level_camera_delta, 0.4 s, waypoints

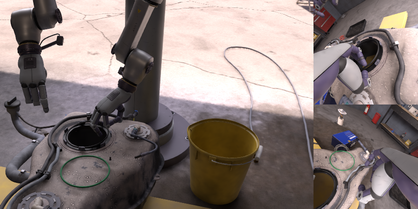R -301 534 911, 10 100 -1, 20 -3 -98, 32, tips 17 14 124, 26 89 125, 5 36 99, -11 30 88. L -124 677 1032, 4 100 3, 80 -5 59, 26, tips 17 -38 113, 25 -67 116, 6 -94 138, -11 -30 88. Camera 1048, 3 49 87, 100 -6 0

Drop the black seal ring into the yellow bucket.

R500500500500500500501t500499499i500500500m500500500r500500499 L501495501500500500498t500500499i500504498r500500499
